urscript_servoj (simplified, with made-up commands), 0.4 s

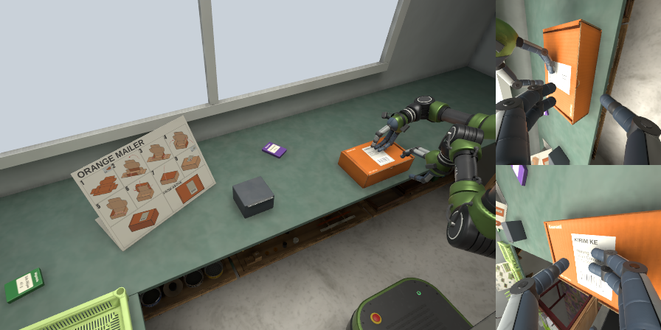R joints -2 20 58 80 -86 78, 571 -8 907, 0 63 -78, 0 -78 -63, 30, tips 0 -22 145, 12 27 149, -12 22 146. L joints -47 -9 109 -4 -96 46, 413 -15 925, 71 0 -71, -71 0 -71, 65, tips 0 41 146, 12 -41 147, -12 -41 147. Torso joints 747. Base. Camera -58 877 1685, 66 -31 -68, -43 -90 0
right: servoj([-0.0363, 0.3434, 1.0110, 1.3897, -1.4931, 1.3647])
right: rq_move(195)
right: set_thumb([0.000, -0.022, 0.145])
right: set_index([0.012, 0.027, 0.149])
right: set_middle([-0.012, 0.022, 0.146])
left: servoj([-0.8186, -0.1531, 1.8958, -0.0704, -1.6818, 0.8086])
left: rq_move(123)
left: set_thumb([0.000, 0.041, 0.146])
left: set_index([0.012, -0.041, 0.147])
left: set_middle([-0.012, -0.041, 0.147])
set_torso([0.747])
set_base([0.000, 0.000, 0.0000])

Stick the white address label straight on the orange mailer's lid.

right: servoj([-0.0408, 0.1783, 1.1948, 1.3924, -1.4943, 1.3894])
right: rq_move(191)
right: set_thumb([0.000, -0.023, 0.145])
right: set_index([0.012, 0.031, 0.149])
right: set_middle([-0.012, 0.021, 0.147])
left: servoj([-0.8167, -0.1517, 1.8923, -0.0698, -1.6805, 0.8069])
left: rq_move(122)
left: set_thumb([0.000, 0.042, 0.146])
set_base([0.000, 0.000, 0.0006])
